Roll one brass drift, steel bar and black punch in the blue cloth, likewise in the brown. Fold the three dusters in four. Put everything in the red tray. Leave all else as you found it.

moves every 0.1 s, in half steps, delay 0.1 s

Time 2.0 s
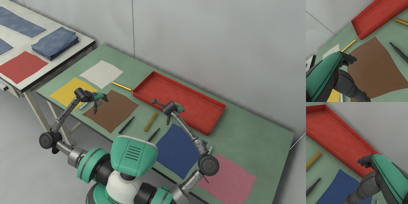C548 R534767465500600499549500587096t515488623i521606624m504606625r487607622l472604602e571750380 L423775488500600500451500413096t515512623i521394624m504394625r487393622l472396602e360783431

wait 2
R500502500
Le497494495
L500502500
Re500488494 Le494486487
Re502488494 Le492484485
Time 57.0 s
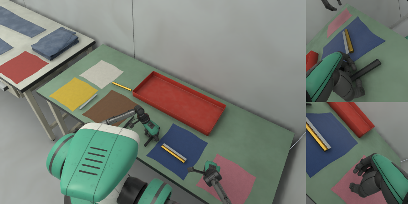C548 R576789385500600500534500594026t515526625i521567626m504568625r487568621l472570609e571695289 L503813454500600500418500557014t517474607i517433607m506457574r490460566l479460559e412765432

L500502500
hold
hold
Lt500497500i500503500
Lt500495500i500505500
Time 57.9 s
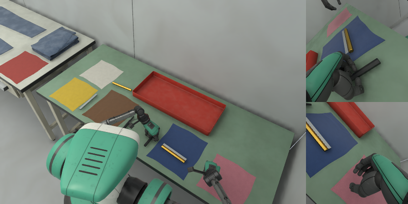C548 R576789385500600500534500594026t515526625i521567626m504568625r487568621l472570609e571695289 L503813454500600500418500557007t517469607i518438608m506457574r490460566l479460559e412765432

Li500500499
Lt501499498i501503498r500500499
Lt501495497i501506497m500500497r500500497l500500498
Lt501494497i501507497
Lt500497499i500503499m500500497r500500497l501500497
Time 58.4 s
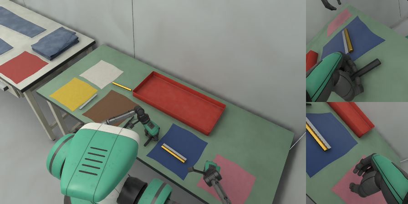C548 R576789385500600500534500594026t515526625i521567626m504568625r487568621l472570609e571695289 L503813454500600500418500557004t518468606i519441607m506457573r490460565l479460559e412765432

Lt500499499i500502499m500500497r500500497
Ll500500498
L500500500r500499498
hold
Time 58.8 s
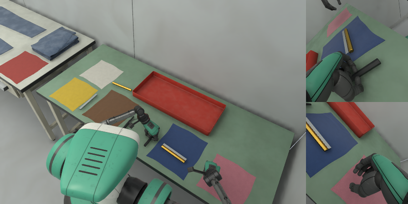C548 R576789385500600500534500594026t515526625i521567626m504568625r487568621l472570609e571695289 L503813454500600500418500557004t518467606i518441607m506456569r490460561l478460555e412765432

hold
Lt500497499i501504499
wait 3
L500496500
L500492500
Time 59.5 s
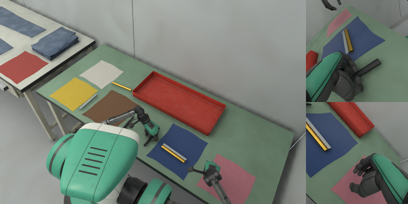C548 R576789385500600500534500594026t515526625i521567626m504568625r487568621l472570609e571695289 L503813454500600500418500557003t518467606i519441608m506456569r490459561l478460555e412765432

L500488500
L500484500t500496498i501506497
L500482500
L500482500t500494498i501507497m500499498r500499499l501499499
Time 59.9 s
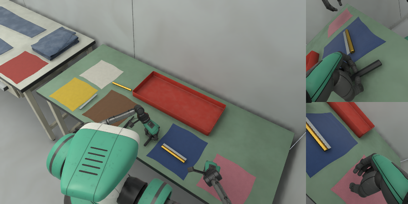C548 R576789385500600500534500594026t515526625i521567626m504568625r487568621l472570609e571695289 L503811455500600500418500557003t518467606i519442608m506456569r490459561l478460555e412764432

L501484498
L501488498t500492496i501508496m500500498r500499498l500499498
L500492500
Lt500490495i501509495m500500498r500499498l500500498
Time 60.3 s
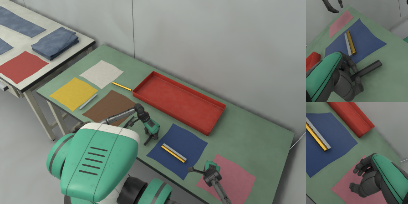C548 R576789385500600500534500594026t515526625i521567626m504568625r487568621l472570609e571695289 L504808454500600500418500557003t518467607i519442608m506456566r490458559l478459554e412764433

Li502510495m500499498r500499498
hold
hold
L501494498t501489495i501510494m500500499r500500499l500499499
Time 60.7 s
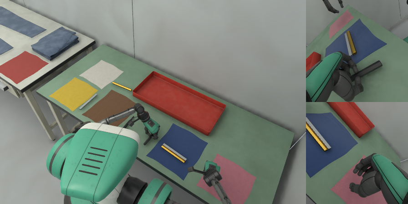C548 R576789385500600500534500594026t515526625i521567626m504568625r487568621l472570609e571695289 L503808455500600500418500557003t518467607i519442609m506455564r490457557l478459552e412763433

L501490498500498500500
L501486498
L503484499500496500500
L505480497500496500500
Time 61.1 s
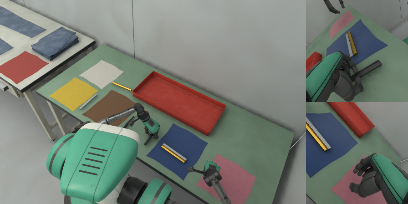C548 R576789385500600500534500594026t515526625i521567626m504568625r487568621l472570609e571695289 L504806454500600500418500557003t518467607i518442609m506455563r490457556l478458551e412763433

L507480498500492500500
L510482495501486503500
L513486492501478504500
L516488489500472506500
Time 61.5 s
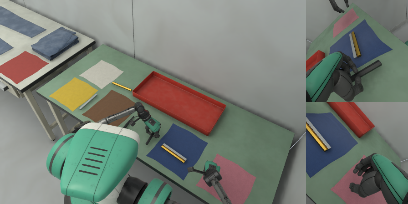C548 R576789385500600500534500594026t515526625i521567626m504568625r487568621l472570609e571695289 L505803454499600500413499550003t518467607i518442609m506455563r490457556l478458551e412763433

L519490487500470506500e499496502
L523492487503470505500
L526492486503470505500
L529494482500468506500
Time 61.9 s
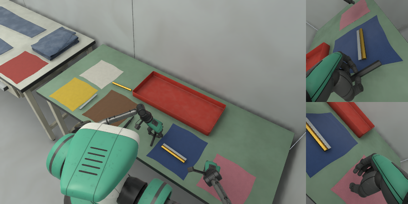C548 R576789385500600500534500594026t515526625i521567626m504568625r487568621l472570609e571695289 L510801451495600501405495531003t518467607i518442609m506455563r490457556l478458551e412762433

L532494481500468506500
L534494482503470505500
L534494482503470505500
L534494482502470507500
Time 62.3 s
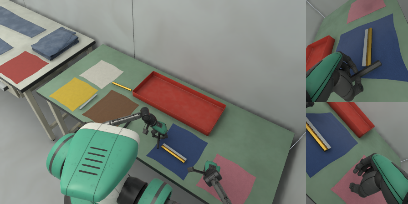C548 R576789385500600500534500594026t515526625i521567626m504568625r487568621l472570609e571695289 L516801448491600500401491509003t518467607i518442609m506455563r490457556l478458551e416763433

L534494482500468506500
L532496481500468506500
L532498481500468506500
L531500483497468508500
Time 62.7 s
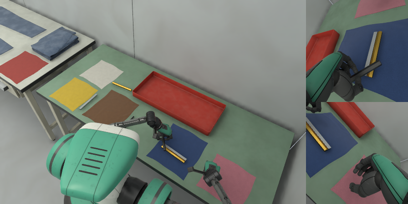C548 R576789385500600500534500594026t515526625i521567626m504568625r487568621l472570609e571695289 L522800444487599498402486487003t518467607i518442609m506455563r490457556l478458551e422764432

L533502484496468507500
L533502484493468508500
L534502482493468508500
L532504481495466509500
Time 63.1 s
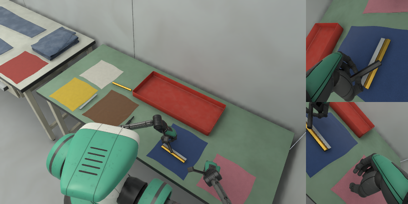C548 R576789385500600500534500594026t515526625i521567626m504568625r487568621l472570609e571695289 L529801440482598490408480466003t518467607i518442609m506455563r490457556l478458551e431764429

L532506481495466509500
L534508480495468509500
L534508480493468508500
L532508481494470506500
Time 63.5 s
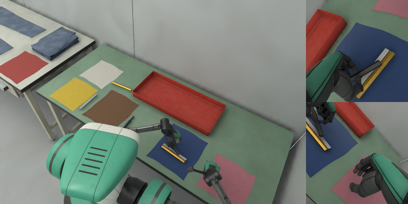C548 R576789385500600500534500594026t515526625i521567626m504568625r487568621l472570609e571695289 L536802436479596482420473447003t518467607i518442609m506455563r490457556l478458551e441763426

L529506482496472505500
L525506483496476505500e534486488
L520506486496480505500e527482494
L514504490497486503500e520484498
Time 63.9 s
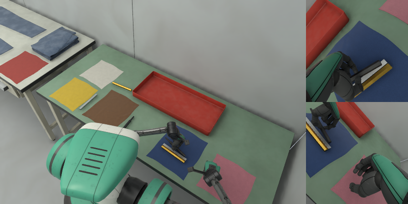C548 R576789385500600500534500594026t515526625i521567626m504568625r487568621l472570609e571695289 L541804432480595475433468433003t518467607i518442609m506455563r490457556l478458551e449761422

L511502493499490504500e515488499
L508500496499494502500e508492501
Le504496501
hold
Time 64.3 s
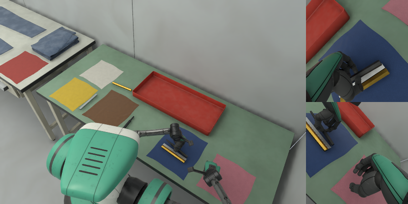C548 R576789385500600500534500594026t515526625i521567626m504568625r487568621l472570609e571695289 L543805431480594472438466429003t518467607i518442609m506455563r490457556l478458551e453759421

hold
L497500501499500497500
L499500502499498497500e493496508
L499502502497496497500e492492510
L499504502497496497500e492492510
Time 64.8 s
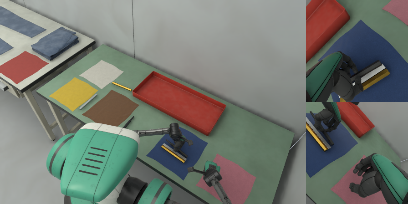C548 R576789385500600500534500594026t515526625i521567626m504568625r487568621l472570609e571695289 L543805431481594472438466429003t518467607i518442609m506455563r490457556l478458551e452758422

L497508501497496497500e490498509
L497510501497496495500e490498509
L497510501497496497500e491498508
L499510502497496497500e494496506
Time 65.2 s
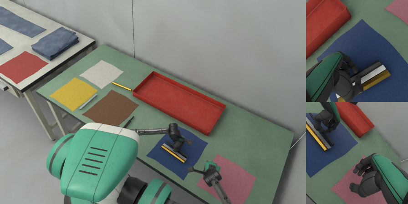C548 R576789385500600500534500594026t515526625i521567626m504568625r487568621l472570609e571695289 L543807431484594469439466428003t518467607i518442609m506455563r490457556l478458551e450758424

L500512500
L500508500
L500504500
hold
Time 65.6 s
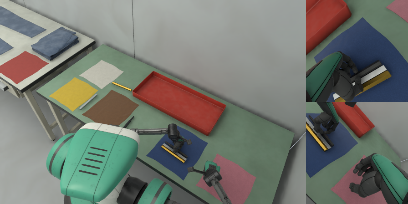C548 R576789385500600500534500594026t515526625i521567626m504568625r487568621l472570609e571695289 L543809431486594468440466428003t518467607i518442609m506455563r490457556l478458551e449757424

hold
hold
L499500497t500495497i501505497
Lt501500500i500501500
Lt500501500i500499500
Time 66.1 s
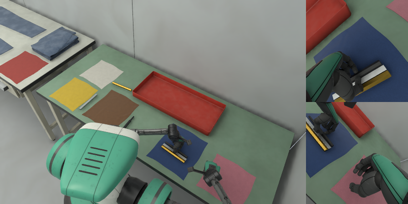C548 R576789385500600500534500594026t515526625i521567626m504568625r487568621l472570609e571695289 L543810431486594468440466428003t518467607i518442609m506455563r490457556l478458551e449757424

Lt500502500i500498500
Lt500502499i500498499
Lt499505500i499494499m500500502r500501501l500501501
Lt499507500i499492499m500501505r500501504l500500503
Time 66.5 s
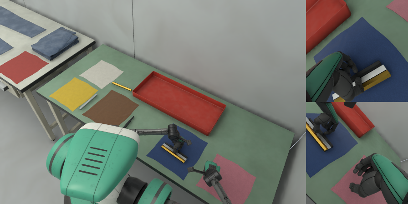C548 R576789385500600500534500594026t515526625i521567626m504568625r487568621l472570609e571695289 L543810431486594468440466428007t518470607i518440609m506455563r490457556l478458551e449758424

Lt499504500m500500506l500501504
Lt500501499m500500506r500501507l501503504
Lm500500505l501502504
Lm500501504r500501504l501501504
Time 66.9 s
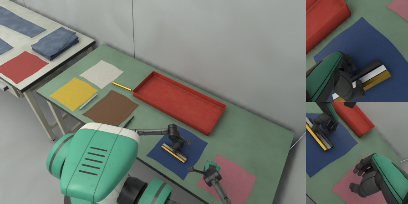C548 R576789385500600500534500594026t515526625i521567626m504568625r487568621l472570609e571695289 L543810431486594468440466428015t517474607i517433608m506456571r490459563l478461556e449758424

L500500500
Lr500500501
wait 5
L498488499
L498476499
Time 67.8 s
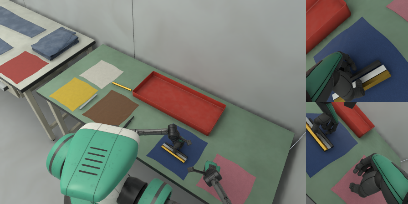C548 R576789385500600500534500594026t515526625i521567626m504568625r487568621l472570609e571695289 L543810431486594468440466428015t517474606i517432608m506457574r490460566l479461559e449758424

L498466499503504499500
L496466499503506499500
L492468499505510497500
L488472498506514496500
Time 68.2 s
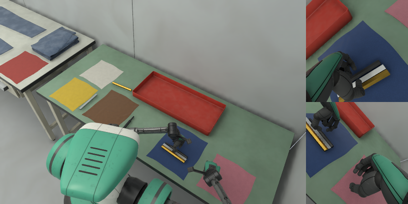C548 R576789385500600500534500594026t515526625i521567626m504568625r487568621l472570609e571695289 L543804431486594469438467429015t517474606i517432608m506457574r490460566l479461559e449756426

L484476497508516496500
L482478498508516496500
L477482499508516496500
L475484498506514496500
